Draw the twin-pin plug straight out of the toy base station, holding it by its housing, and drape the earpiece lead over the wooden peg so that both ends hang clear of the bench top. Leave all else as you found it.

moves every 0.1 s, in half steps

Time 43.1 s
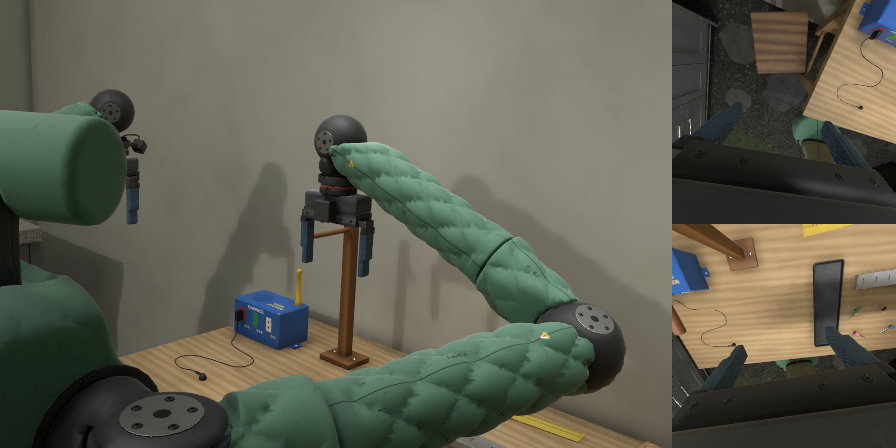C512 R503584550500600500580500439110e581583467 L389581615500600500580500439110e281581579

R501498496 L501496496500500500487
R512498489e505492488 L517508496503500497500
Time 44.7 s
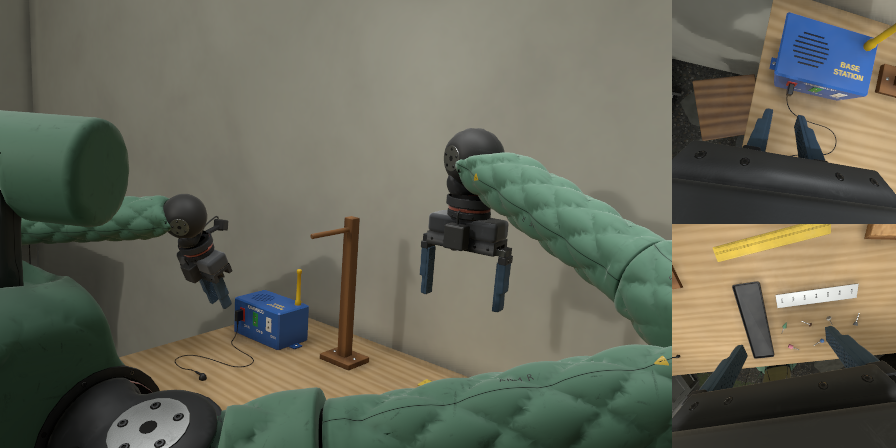C512 R551584513500600500580500439110e595564400 L445623612529590532573500432032e304587594

R573496443 L525526510507502494500
R569498446 L516514508
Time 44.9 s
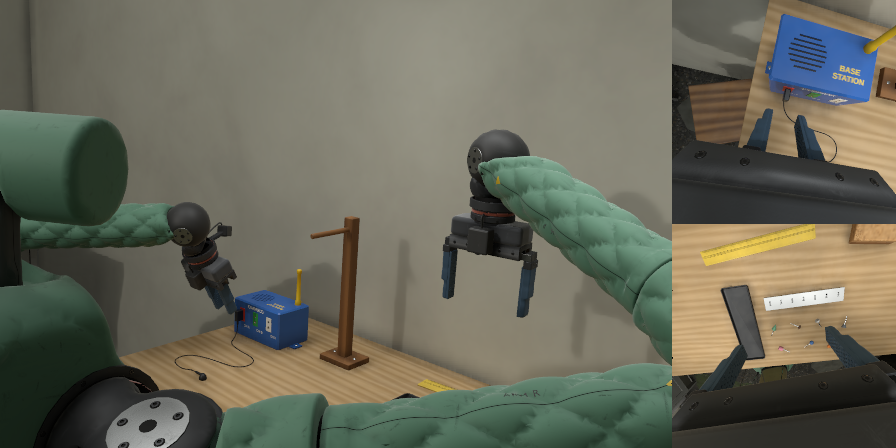C512 R559584507500600500580500439110e595567392 L448626613531589534573500431032e305588595

R562498450 L507504502501500498500
R553498456e498514457
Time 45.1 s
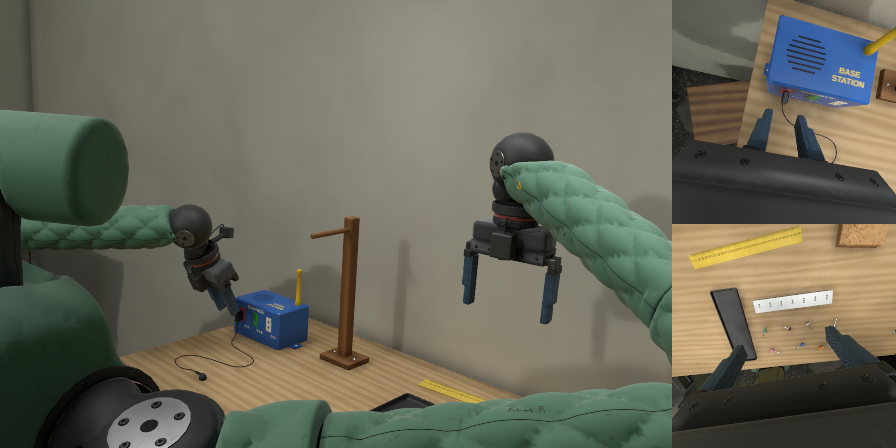C512 R567584501500600500580500439110e595569386 L449627614532588534573500431032e306589595

R544496462e498510466
R531496474e499508480
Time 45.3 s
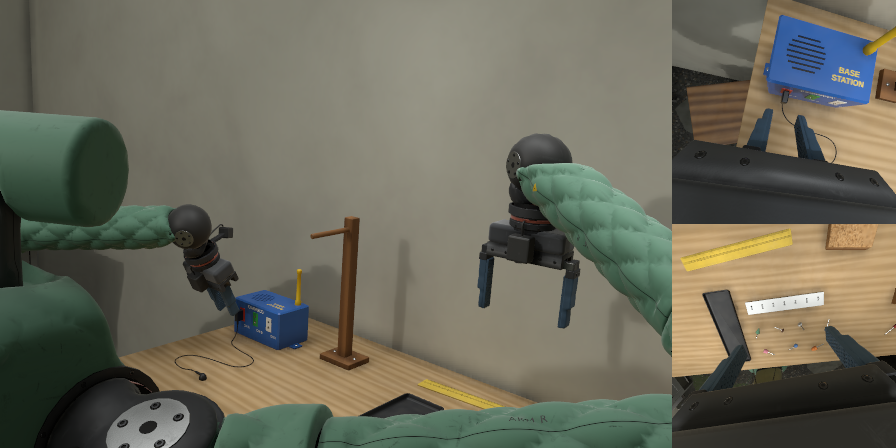C512 R572583497500600500580500439110e595570381 L449627614532588534573500431032e305589595

R514498488
hold
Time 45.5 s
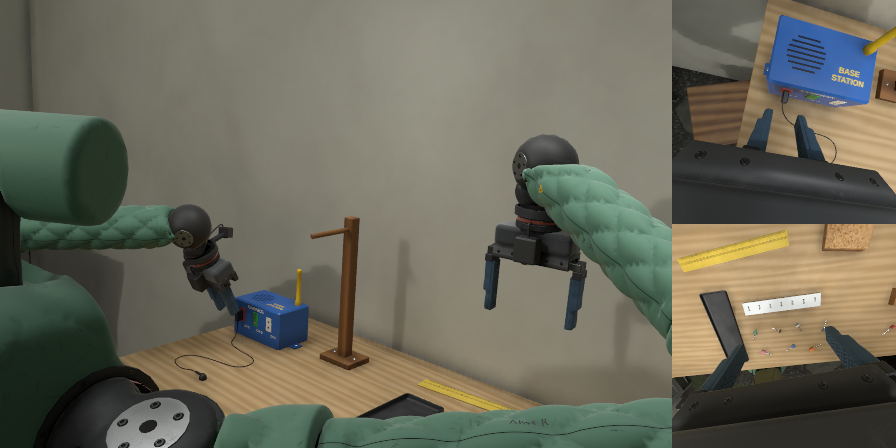C512 R573584497500600500580500439110e595570380 L449627614532588534573500431032e305589595

hold
hold
hold
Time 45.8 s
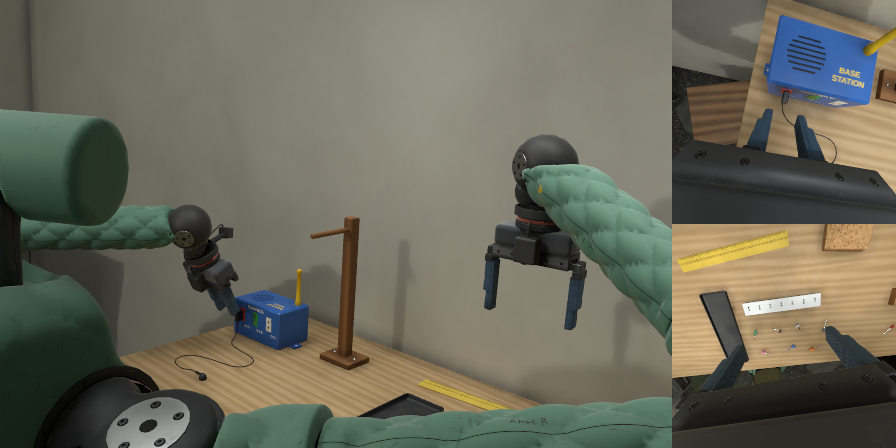C512 R573584497500600500580500439110e595570380 L449627614532588534573500431032e306589595

hold
R497496497 L497494497
R497494497
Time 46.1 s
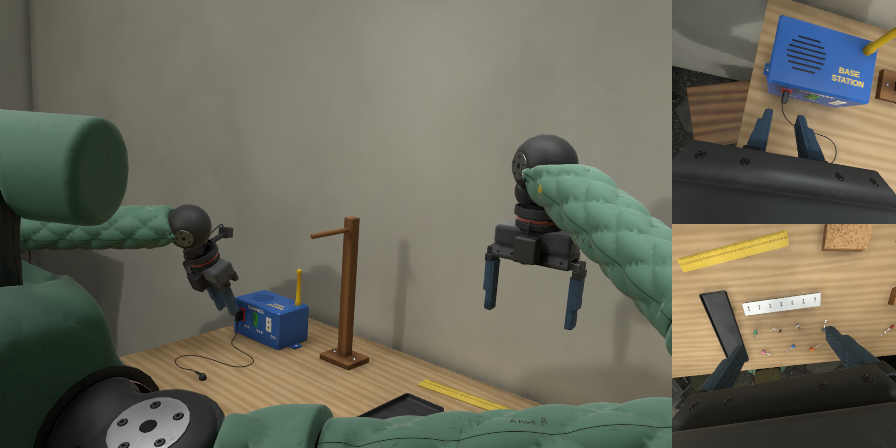C512 R573584497500600500580500439110e595570380 L449627614532588534573500431032e305589595

hold
hold
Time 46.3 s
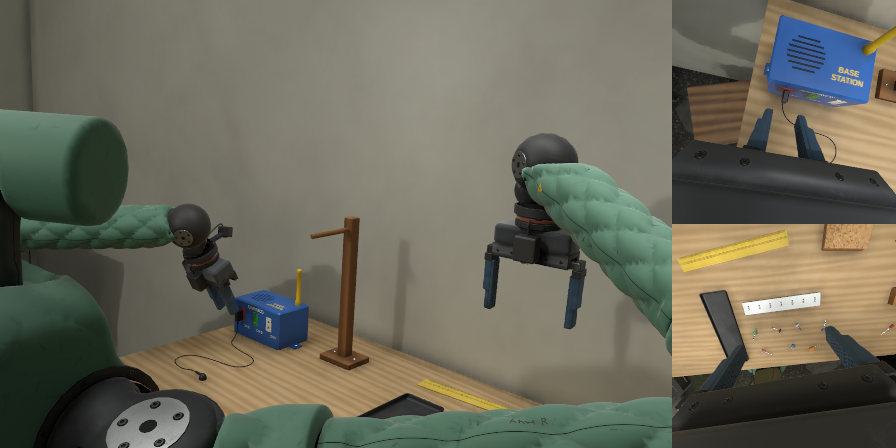C512 R573583496500600500580500439110e595570380 L449627614532588534573500431032e305589595

R498498499
L500498500500500500497
L506510509
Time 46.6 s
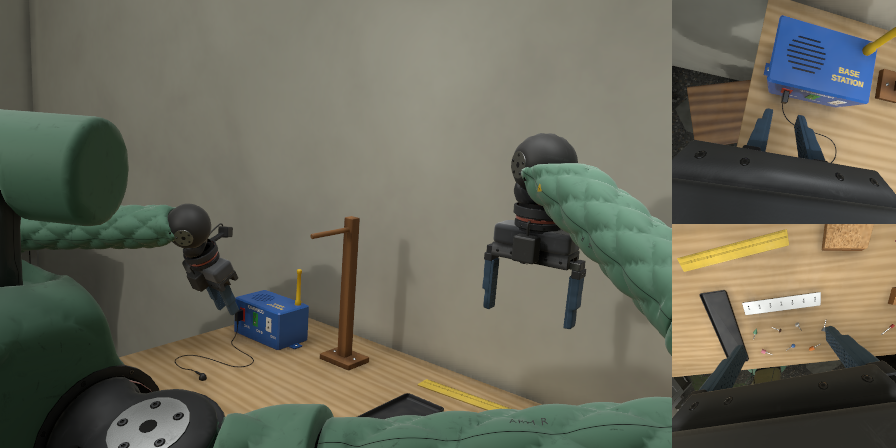C512 R572583496500600500580500439110e595570380 L449627614532588534573500431029e305589595

L515522519
L518528524500500500495
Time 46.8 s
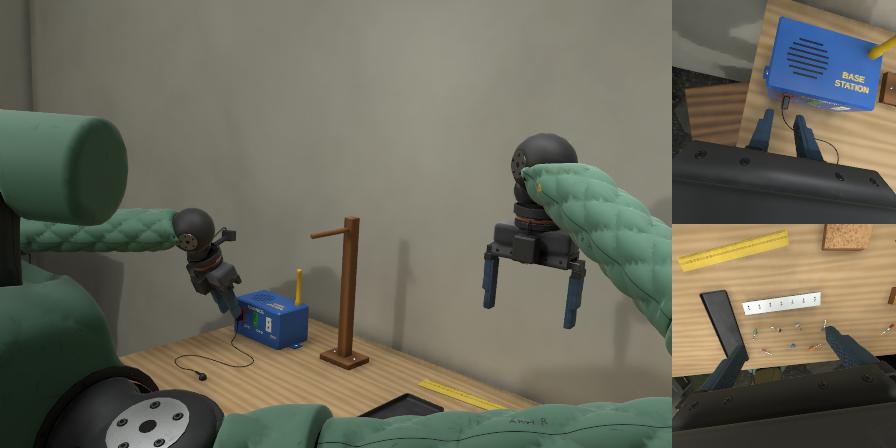C512 R572583496500600500580500439110e595570380 L451630616532588534573500431024e307589596

L518524522
L511514512
